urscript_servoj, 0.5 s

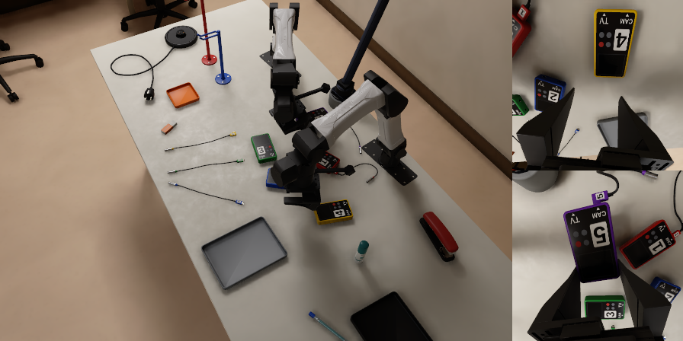R joints 53 33 72 79 76 62, 225 51 89, -23 8 -97, 18 98 4, 65. L joints 3 20 89 69 87 -32, 393 297 81, 3 -5 -100, 58 82 -3, 75. Camera 931 793 1178, -33 -49 -80, -82 58 -1
servoj([0.9278, 0.5831, 1.2609, 1.3740, 1.3318, 1.0896]) # right
rq_move(36) # right
servoj([0.0534, 0.3552, 1.5581, 1.1997, 1.5211, -0.5593]) # left
rq_move(0) # left

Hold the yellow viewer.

servoj([0.9182, 0.6051, 1.4818, 1.1993, 1.3537, 1.0471]) # right
rq_move(70) # right
servoj([0.0145, 0.5417, 1.4242, 1.3638, 1.6570, -0.4142]) # left
